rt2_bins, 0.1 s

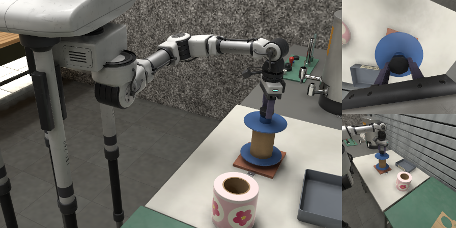R 680 263 210, -1 0 -100, -35 94 0, 46. Base. Camera 755 -974 867, -28 82 -49, 94 33 0

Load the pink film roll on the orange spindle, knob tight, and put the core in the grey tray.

0 128 128 128 128 128 170 171 128 128 128
